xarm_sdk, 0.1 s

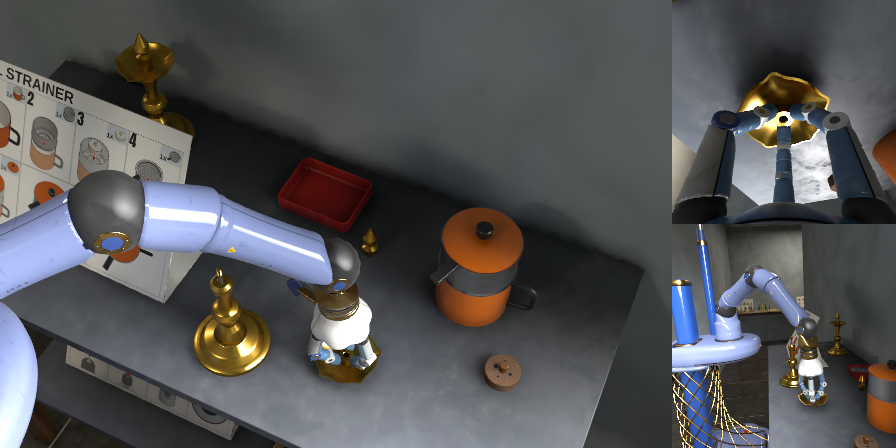R 429 -459 22, 5 -6 -100, 72 -69 8, 17, tips 0 -17 146, 14 8 147, -14 8 146. Base. Camera -218 -765 1296, 54 27 -79, 44 -90 -1
arm.set_servo_cartesian([429.3, -459.0, 22.1, 175.5, 0.5, 46.0])
arm.set_gripper_position(101)
arm.move_thumb(0.0, -17.5, 146.2)
arm.move_index(13.5, 7.6, 146.7)
arm.move_middle(-14.1, 8.0, 146.4)
base.move(0.0, 0.0, 0.0)

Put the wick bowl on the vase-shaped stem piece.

arm.set_servo_cartesian([429.4, -459.1, 23.9, 175.4, 0.5, 46.0])
arm.set_gripper_position(11)
arm.move_thumb(0.0, -2.2, 138.4)
arm.move_index(-5.3, -3.3, 134.9)
arm.move_middle(4.5, -2.7, 134.8)
base.move(0.1, 0.0, 0.0)
